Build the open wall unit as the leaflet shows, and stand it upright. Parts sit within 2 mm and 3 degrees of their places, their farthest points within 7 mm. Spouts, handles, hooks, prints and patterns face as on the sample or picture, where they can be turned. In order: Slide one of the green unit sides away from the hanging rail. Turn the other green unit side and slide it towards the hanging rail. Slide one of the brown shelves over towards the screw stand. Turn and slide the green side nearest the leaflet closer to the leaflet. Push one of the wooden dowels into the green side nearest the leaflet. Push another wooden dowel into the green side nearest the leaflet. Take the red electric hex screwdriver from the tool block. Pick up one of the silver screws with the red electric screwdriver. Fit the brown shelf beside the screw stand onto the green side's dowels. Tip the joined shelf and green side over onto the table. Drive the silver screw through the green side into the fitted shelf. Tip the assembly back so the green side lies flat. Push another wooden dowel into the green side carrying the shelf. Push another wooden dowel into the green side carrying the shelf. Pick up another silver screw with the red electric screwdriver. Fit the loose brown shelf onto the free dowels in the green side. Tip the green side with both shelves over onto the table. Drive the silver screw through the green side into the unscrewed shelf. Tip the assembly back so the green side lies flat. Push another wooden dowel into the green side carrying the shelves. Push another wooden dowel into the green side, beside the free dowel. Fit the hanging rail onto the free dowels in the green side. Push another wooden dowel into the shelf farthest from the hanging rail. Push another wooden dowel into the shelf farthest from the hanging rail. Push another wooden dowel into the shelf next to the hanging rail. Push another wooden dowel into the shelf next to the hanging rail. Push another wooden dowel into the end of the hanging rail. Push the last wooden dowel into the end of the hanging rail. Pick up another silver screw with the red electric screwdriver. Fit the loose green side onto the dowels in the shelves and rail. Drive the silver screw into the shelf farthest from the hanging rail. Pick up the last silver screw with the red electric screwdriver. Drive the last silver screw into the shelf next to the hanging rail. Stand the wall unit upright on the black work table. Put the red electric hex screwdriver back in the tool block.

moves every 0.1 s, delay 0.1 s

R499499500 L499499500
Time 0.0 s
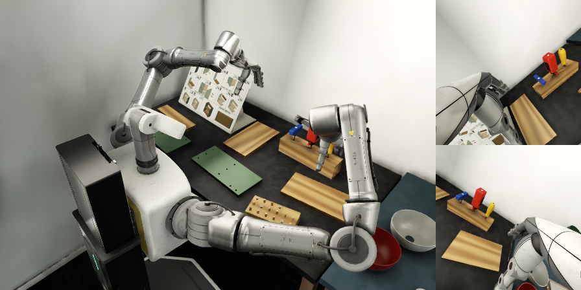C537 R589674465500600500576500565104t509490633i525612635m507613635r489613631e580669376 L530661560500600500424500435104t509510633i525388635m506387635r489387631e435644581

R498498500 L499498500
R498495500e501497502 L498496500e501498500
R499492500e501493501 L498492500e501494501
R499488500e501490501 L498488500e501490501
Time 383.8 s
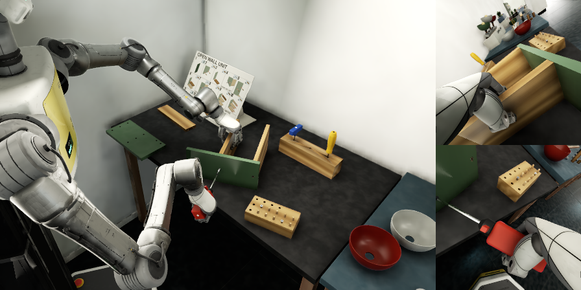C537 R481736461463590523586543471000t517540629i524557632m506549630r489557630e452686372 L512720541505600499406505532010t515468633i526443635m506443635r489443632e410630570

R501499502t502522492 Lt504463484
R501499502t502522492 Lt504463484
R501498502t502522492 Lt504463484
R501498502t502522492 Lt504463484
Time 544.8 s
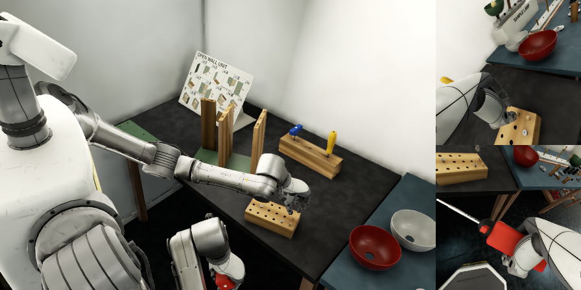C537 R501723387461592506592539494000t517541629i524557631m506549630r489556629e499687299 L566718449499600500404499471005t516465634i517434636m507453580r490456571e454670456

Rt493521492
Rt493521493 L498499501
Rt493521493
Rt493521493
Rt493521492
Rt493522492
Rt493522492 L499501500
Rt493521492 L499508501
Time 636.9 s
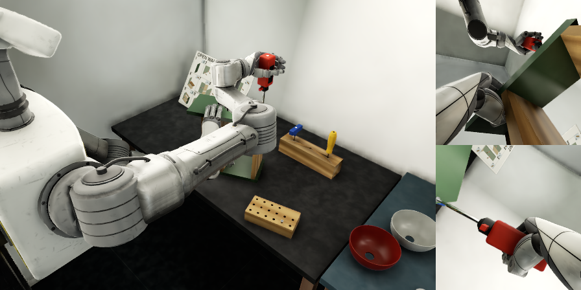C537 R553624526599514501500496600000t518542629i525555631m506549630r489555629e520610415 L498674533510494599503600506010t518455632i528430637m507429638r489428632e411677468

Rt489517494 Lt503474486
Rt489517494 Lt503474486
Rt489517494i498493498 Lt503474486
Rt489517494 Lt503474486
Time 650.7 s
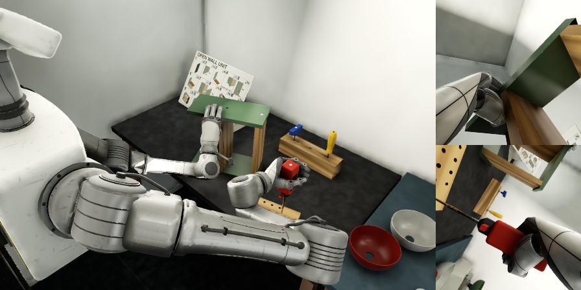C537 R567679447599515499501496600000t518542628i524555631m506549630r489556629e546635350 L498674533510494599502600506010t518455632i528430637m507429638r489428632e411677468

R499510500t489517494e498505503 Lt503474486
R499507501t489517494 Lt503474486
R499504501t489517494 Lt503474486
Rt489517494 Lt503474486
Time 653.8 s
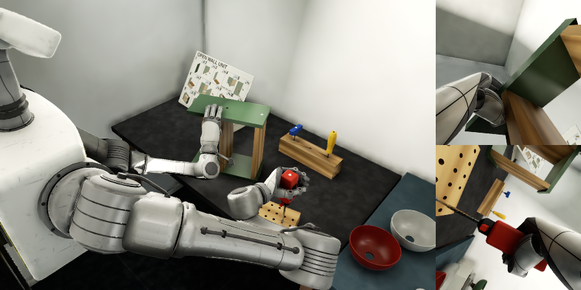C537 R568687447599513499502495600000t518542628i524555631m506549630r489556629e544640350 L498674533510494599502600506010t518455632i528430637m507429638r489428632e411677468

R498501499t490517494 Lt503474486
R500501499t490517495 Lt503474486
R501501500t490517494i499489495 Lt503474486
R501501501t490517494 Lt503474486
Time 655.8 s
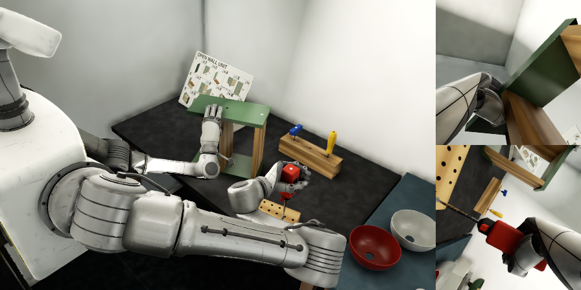C537 R568680447599513499502495600000t518542628i525555631m506549630r489556629e546636349 L498674533510494599502600506010t518455632i528430637m507429638r489428632e411677468

R499485501t489517494r500499500 Lt503474486
R499492501t489517494i498490496 Lt503474486
R499497501t489517494i498491496 Lt503474486
Rt489517494 Lt503474486
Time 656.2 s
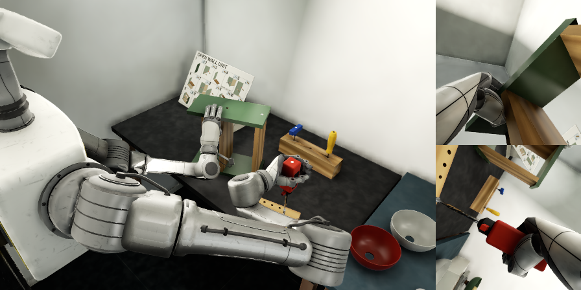C537 R568674447599513499502495600000t518542628i524555631m506549630r489556629e547633348 L498674533510494599502600506010t518455632i528430637m507429638r489428632e411678468

Rt489517494i499490496r500498499 Lt503474486
R498498501t489517494 Lt503474486
R496493505500499500500t489517494 Lt503474486
R494486511500498500500t489517494i499491497r500499500 Lt503474486
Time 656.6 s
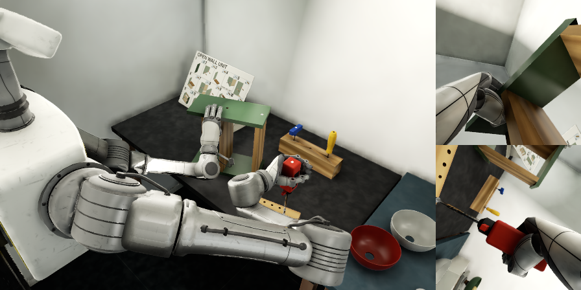C537 R568674447599513499502495600000t518542628i524555631m506549630r489555629e547633348 L498674533510494599502600506010t518455632i528430637m507429638r489428632e411678468

R490478518500497501500t489517494 Lt503474486
R487471523500496501500t489517494e503486515 Lt503474486
R485466527500495501500t489517494i498491497e504481518 Lt503474486
R483461530500494501500t489517494r500498499e503482519 Lt503474486
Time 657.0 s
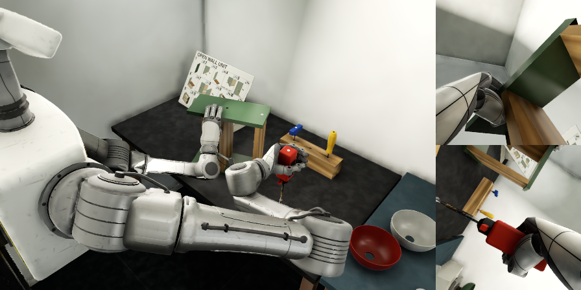C537 R564665454599513503497495600000t518542628i525556631m506549630r489556629e548629353 L498674533510494599502600506010t518455632i528430637m507429638r489428632e411677468

R482460530500493500500t489517494e502482520 Lt503474486
R482460531500493500500t489516495i497490496e502479520 Lt503474486
R483461531500494501500t489516495r500499500e500480523 Lt503474486
R483461531500494501500t489517494e499480523 Lt503474486
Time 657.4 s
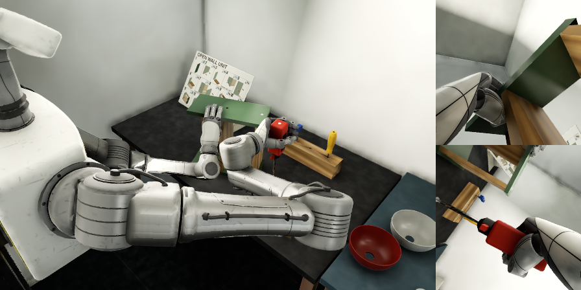C537 R557649467598513513488495599000t518542628i525556632m506549630r489555629e549621361 L498674533510494599502600506010t518455632i528430637m507429638r489428632e411677468

R483461531500493501500t490517494i498489495e499478521 Lt503474486
R483461531500493500500t490517494 Lt503474486
R484461531500493500500t489517494 Lt503474486
R483461532500492501500t490517494 Lt503474486
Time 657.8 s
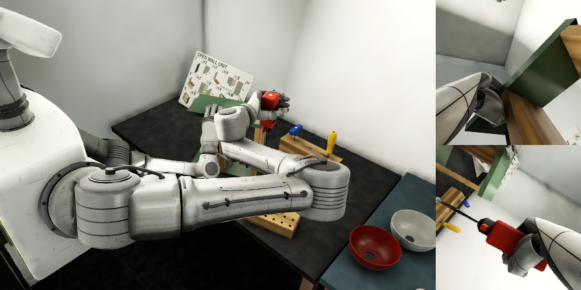C537 R550632481597513522479495598000t518542628i524555631m506549630r489556629e548612371 L498674533510494599502600506010t518455632i528429637m507429638r489428632e411677468

R483462532500492501500t490517494r500498499e495476521 Lt503474486
R483462532500492501500t490516494 Lt503474486
R482464534500492500500t490516494 Lt503474486
R482467535500492500500t489516495r500499500 Lt503474486
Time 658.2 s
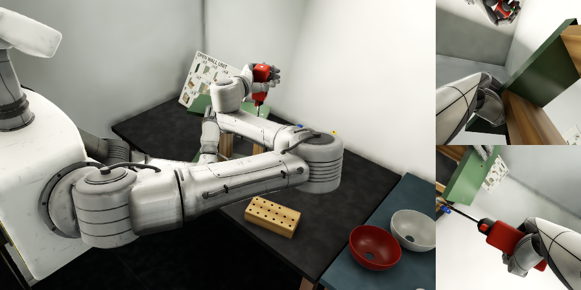C537 R542615495594513533468495595000t518542628i524555631m506549630r489555629e546602380 L498674533510494599502600506010t518455632i528429637m507429638r489428632e411677468

R480472538500491501500t489516495e489484524 Lt503474486
R479478541500490501500t489516494e487487526 Lt503474486
R478485543500490500500t490517494e484493528 Lt503474486e504499497
R477492544500490500500t490517494e483498529 Lt503474486
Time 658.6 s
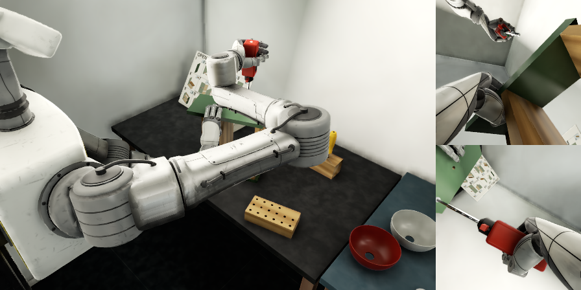C537 R533603512589513544456495590000t518542628i524555631m506549630r489556629e541595391 L498674533510494599502600506010t518455632i528430637m507429638r489428632e412677468

R476500544500490501500t489516494r500498499e480505530 Lt503474486e502503498
R476502544500491501500t489516494e479506530 Lt503474486
R478508541500491500500t489516494e479512529 Lt503474486
R481509536501492500500t489516495r500499500e480512526 Lt503474486
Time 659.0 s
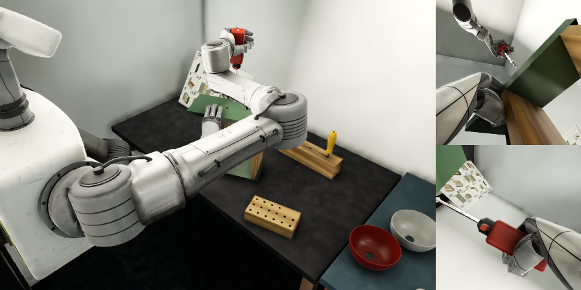C537 R523602532582513556445495583000t518543628i524555631m506549630r489555629e532595404 L498674533510494599502600506010t518455632i528430637m507429638r489428632e411678468

R487515524500494500500t489516495 Lt503474486
R493518512t489516494 Lt503474486
R498517504t490517494 Lt503474486
R500513500500499501500t490517494r500498499 Lt503474486
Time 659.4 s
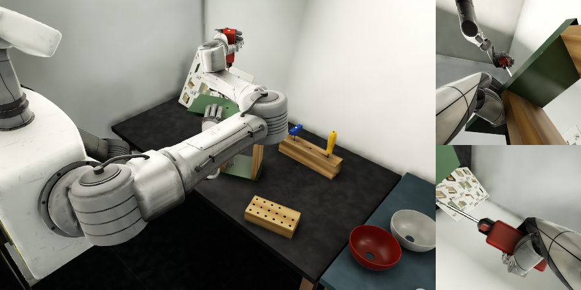C537 R516607544577512562438495578000t518542628i524555631m506549630r489556629e525600412 L498674533510494599503600506010t518455632i528430637m507429638r489428632e411677468

R500509499t489516494 Lt503474486
R500507499t489516494 Lt503474486
Rt489516494r500499500 Lt503474486
Rt489516495 Lt503474486
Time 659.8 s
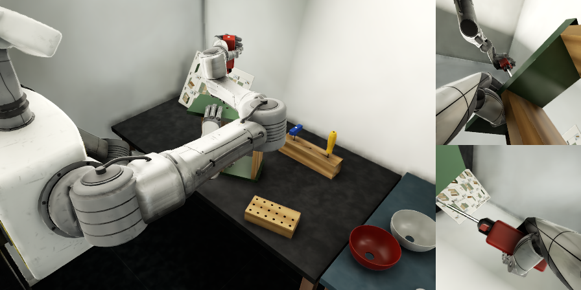C537 R516612544577513563437494578000t518543628i524555631m506549630r489555629e525604412 L498674533510494599502600506010t518455632i528430637m507429638r489428632e411677468

Rt489516495 Lt503474486
Rt489516494 Lt503474486
Rt490517494 Lt503474486
Rt489517494r500498499 Lt503474486
R500500500t489516494 Lt503474486
R500500499t489517494 Lt503474486
Rt489517494 Lt503474486
Rt489516494r500499500 Lt503474486
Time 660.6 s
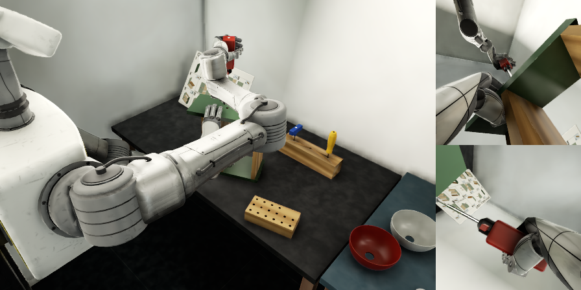C537 R516613543577513563437494578000t518542628i524555631m506549630r489556629e525605411 L498674533510494599502600506010t518455632i528430637m507429638r489428632e411677468

Rt489516494 Lt503474486
Rt489516494 Lt503474486
Rt489516495 Lt503474486
Rt489516495 Lt503474486
Rt489516494 Lt503474486
Rt490517494 Lt503474486
R500499500t489517494i499491496 Lt503474486
Rt489516494 Lt503474486
Rt489517494i499491497r500498499 Lt503474486
R499501498t489517494i498492497 Lt503474486
R500505496499500501500t489516494i498492497 Lt503474486
R501506496498500501500t489516495r500499500 Lt503474486
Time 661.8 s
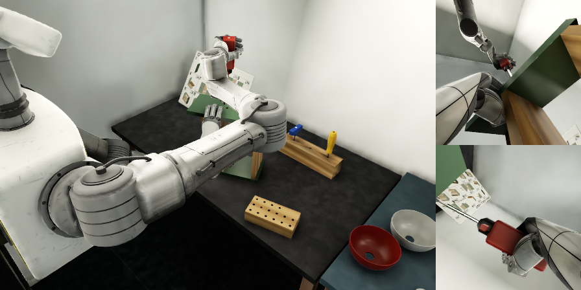C537 R516613543577513563437494578000t518543628i524555631m506549630r489555629e525605411 L498674533510494599503600506010t518455632i528430637m507429638r489428632e411677468

R500505499t489516494i499490496 Lt503474486
R500503501t489516494 Lt503474486
R500503503t489517494i498491497 Lt503474486
R500502502t489516495i498492498r500498499 Lt503474486
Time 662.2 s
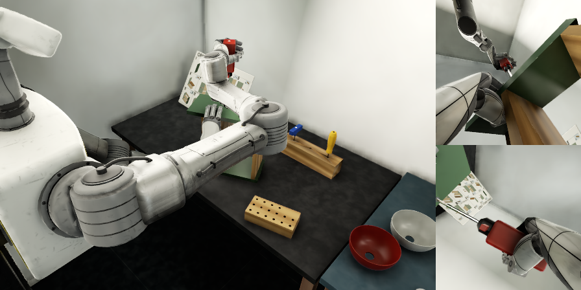C537 R517615543577514563437495578000t518543628i525555631m506549630r489556629e525606411 L498674533510494599502600506010t518455632i528430637m507429638r489428632e411677468

R500502501t489516495i498492497 Lt503474486
R500502500t489516494i498490495 Lt503474486
R499502500t489517494r500499500 Lt503474486
R499501500t489517494i498491496 Lt503474486
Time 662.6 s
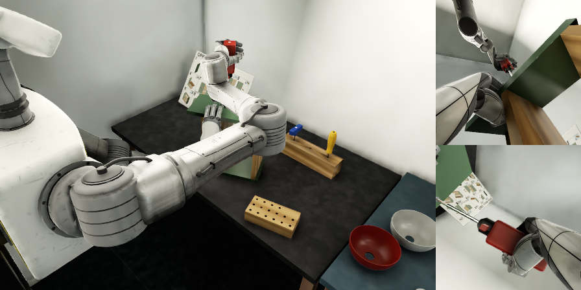C537 R517617543577514563437495578000t518542628i524555631m506549630r489555629e525607411 L498674533510494599502600506010t518455632i528430637m507429638r489428632e411677468

Rt489516494 Lt503474486
Rt489516494 Lt503474486
Rt489516495 Lt503474486
Rt489516495r500498499 Lt503474486
R500500499t489516495 Lt503474486
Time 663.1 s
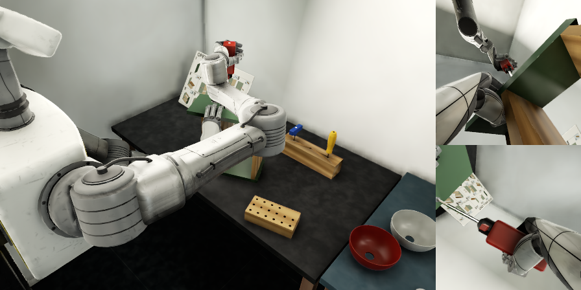C537 R517617543577514563437495578000t518542628i524555631m506549630r489556629e525608411 L498674533510494599502600506010t518455632i528430637m507429638r489428632e411677468

R500501499500500500500t489517494 Lt503474486
R500502500t489517494r500499500 Lt503474486
R499502500t489517494 Lt503474486
R499502500t489517494 Lt503474486
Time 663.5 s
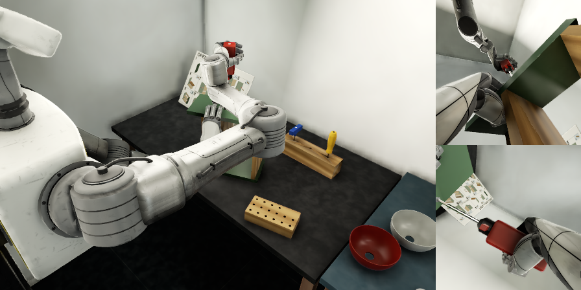C537 R517618543577513563437495578000t518542628i524555631m506549630r489555629e525608411 L498674533510494599502600506010t518455632i528430637m507429638r489428632e411677468

R500503500t489517494 Lt503474486
R500504500t489517494 Lt503474486
R500504500t489517494 Lt503474486
R500503500t489517494 Lt503474486
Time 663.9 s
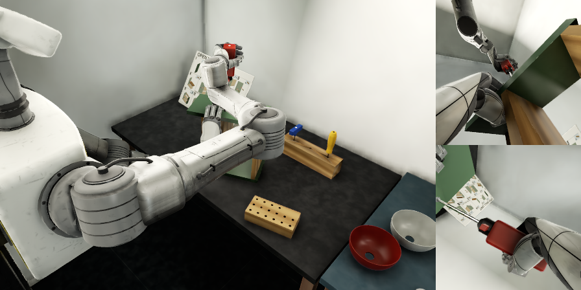C537 R517620543577513563437495578000t518542628i524555631m506549630r489556629e525610411 L498674533510494599502600506010t518455632i528430637m507429638r489428632e411677468

R499502500t489517494 Lt503474486
R499501500t489517494 Lt503474486
Rt489517494 Lt503474486
Rt489517494 Lt503474486
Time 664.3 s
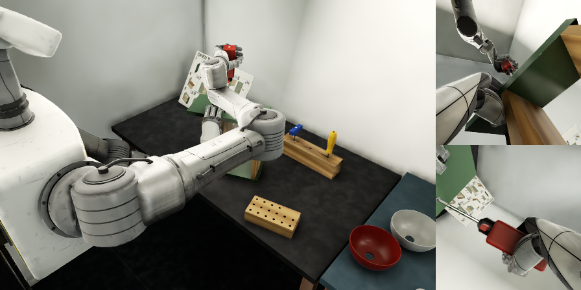C537 R517621543577513563437495578000t518542628i524555631m506549630r489556629e524611411 L498674533510494599502600506010t518455632i528430637m507429638r489428632e411677468

Rt489517494r500498499 Lt503474486
Rt489517494 Lt503474486
R500501500t489517494 Lt503474486
R500504500t489517494 Lt503474486
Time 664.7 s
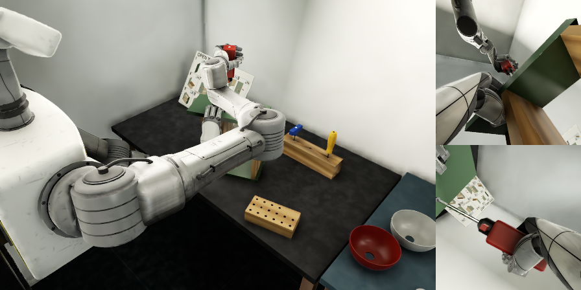C537 R517621543577514563437495578000t518542628i524555631m506549630r489555629e524611411 L498674533510494599502600506010t518455632i528430637m507429638r489428632e411677468

R499505500t489517494 Lt503474486
R499506500t489517494 Lt503474486
R500507501t489517494 Lt503474486
R500507501t489517494 Lt503474486
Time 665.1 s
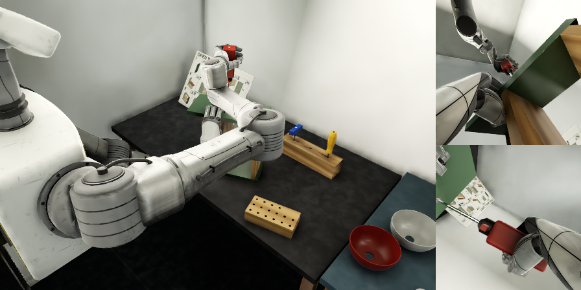C537 R517621543576515563437495578000t518542628i524555631m506549630r489555628e524611411 L498674533510494599502600506010t518455632i528430637m507429638r489428632e412677468

Rt489517494 Lt503474486
R500508500t489517494 Lt503474486
Rt489517494 Lt503474486
Rt489517494r501499500 Lt503474486
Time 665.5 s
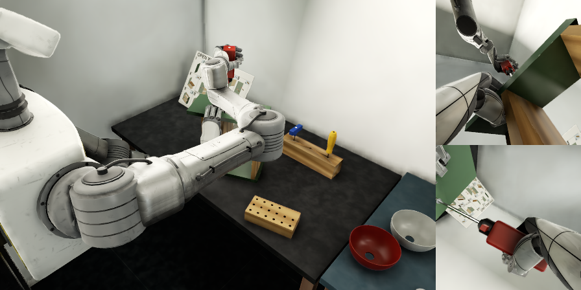C537 R517622543576515563437495577000t518542628i524555631m506549630r489555628e524611411 L498674533510494599502600506010t518455632i528430637m507429638r489428632e412677468

Rt489517494 Lt503474486
R500507501t489517494 Lt503474486
Rt489517494r500499500 Lt503474486
R500507500t489517494 Lt503474486
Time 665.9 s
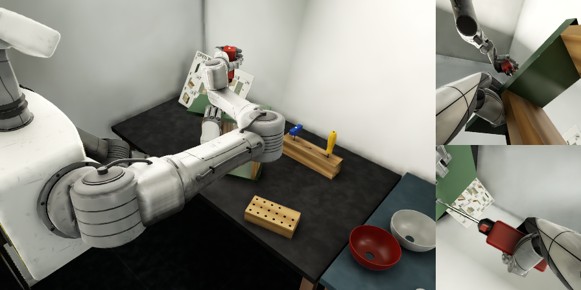C537 R517622543576515563437495577000t518542628i524555631m506549630r490555629e524612411 L498674533510494599502600506010t518455632i528430637m507429638r489428632e412677468

Rt489517494i499491497 Lt503474486
R500507500t489517494 Lt503474486
Rt489517494i498491497 Lt503474486
R501507500t489517494i498491497 Lt503474486
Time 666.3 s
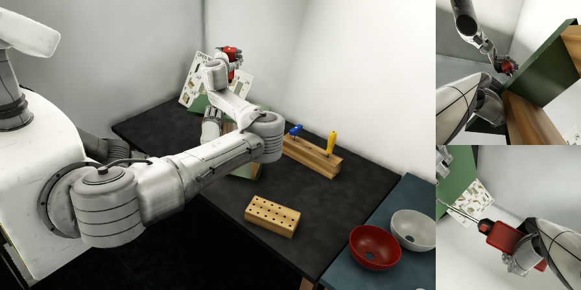C537 R517623543576515564436494577000t518542628i525556631m506549630r489556629e524612411 L498674533510494599502600506010t518455632i528430637m507429638r489428632e412677468

R501507500t489517494 Lt503474486
R500507500t489517494i498490496 Lt503474486
R500507500t489517494 Lt503474486
R500507500t489517494i498489495 Lt503474486
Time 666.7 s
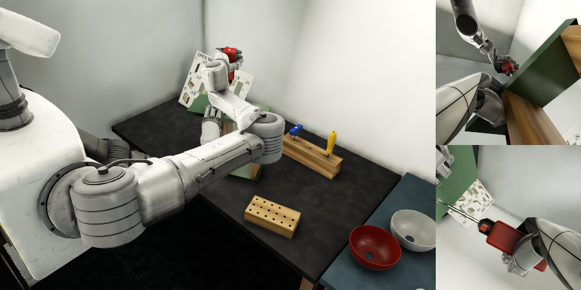C537 R517623543576515564436495577000t518542628i523556632m506549630r489555629e524613411 L498674533510494599502600506010t518455632i528430637m507429638r489428632e412677468

R500507500t489517494i499489495 Lt503474486
Rt489517494 Lt503474486
R500507501t489517494 Lt503474486
Rt489517494i499490496 Lt503474486
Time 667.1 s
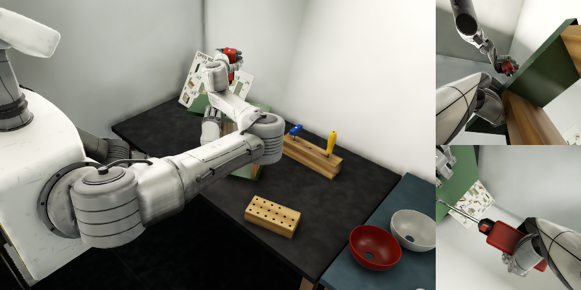C537 R517624543575515564436495577000t518542628i523555631m506549630r489555629e524613411 L498674533510494599502600506010t518455632i528430637m507429638r489428632e412677468

Rt489517494 Lt503474486
R500505500t489517494 Lt503474486
Rt489517494i499491497 Lt503474486
Rt489517494 Lt503474486
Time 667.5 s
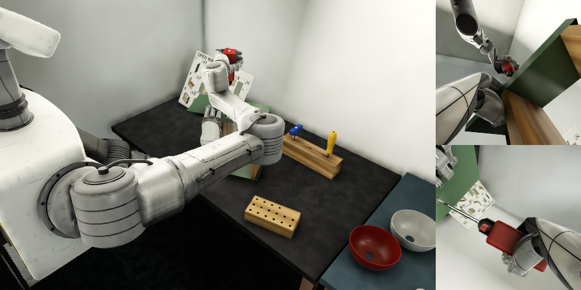C537 R517624543575515564436495577000t518542628i523555631m506549630r489555629e524613411 L498674533510494599502600506010t518455632i528430637m507429638r489428632e412677468

Rt489517494 Lt503474486
Rt489517494i499490496 Lt503474486
Rt489517494 Lt503474486
Rt489517494 Lt503474486
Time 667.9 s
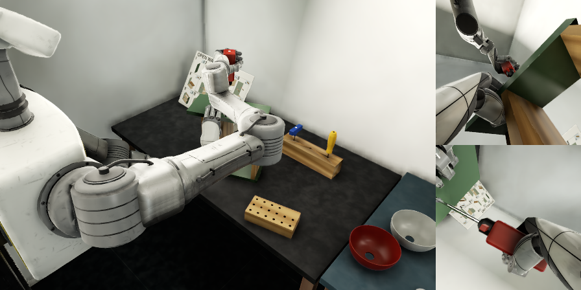C537 R517625544575514564436495577000t518542628i524556631m506549630r489555629e524614411 L498674533510494599502600506010t518455632i528430637m507429638r489428632e412677468

Rt489517494i498491497 Lt503474486
Rt489517494 Lt503474486
Rt489517494 Lt503474486
Rt489517494i499489495 Lt503474486
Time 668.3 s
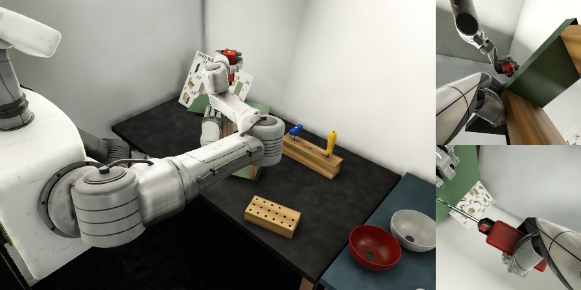C537 R517625544575514564436495576000t518542628i524556632m506549630r489555629e524614410 L498674533510494599502600506010t518455632i528430637m507429638r489428632e411677468

Rt489517494 Lt503474486
Rt489517494i498490496 Lt503474486
Rt489517494i498493498 Lt503474486
Rt489517494i498492497 Lt503474486
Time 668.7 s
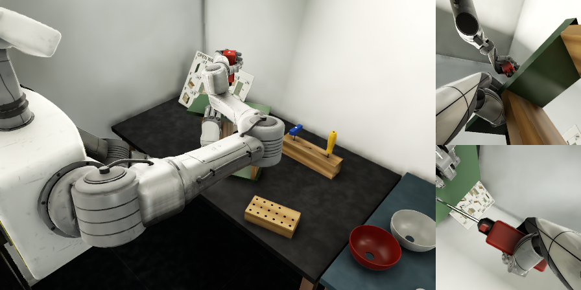C537 R517625544575514564436494576000t518542628i524555631m506549630r489555629e524615410 L498674533510494599502600506010t518455632i528430637m507429638r489428632e411677468

Rt489517494i498490496 Lt503474486
Rt489517494 Lt503474486
Rt489517494 Lt503474486
Rt489517494i499489496 Lt503474486
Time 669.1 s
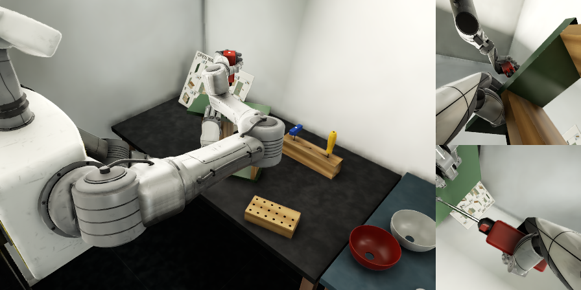C537 R517626544575513565436495576000t518542629i523556631m506549630r489555629e524615410 L498674533510494599502600506010t518455632i528430637m507429638r489428632e411677468

Rt489517494 Lt503474486
Rt489517494i499490496 Lt503474486
Rt489517494 Lt503474486
Rt489517494 Lt503474486
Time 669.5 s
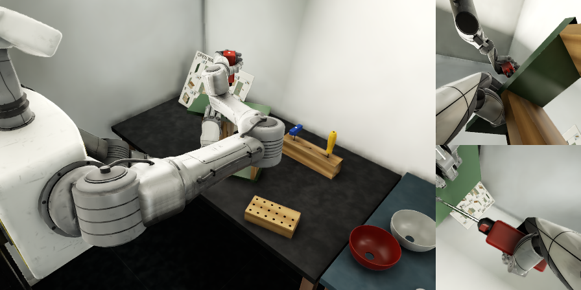C537 R517626544575513565435495576000t518542629i524556631m506549630r489555629e524615410 L498674533510494599502600506010t518455632i528430637m507429638r489428632e411677468

Rt489517494 Lt503474486
Rt489517494 Lt503474486
Rt489517494 Lt503474486
Rt489517494 Lt503474486
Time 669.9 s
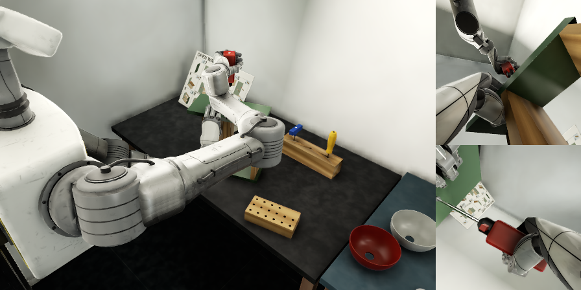C537 R517626544575513565435495576000t518542629i524555631m506549630r489555629e524616410 L498674533511494599502600505010t518455632i528430637m507429638r489428632e411678468

Rt489517494 Lt503474486
Rt489517494 Lt503474486
Rt489517494i498491497 Lt503474486
Rt489517494 Lt503474486
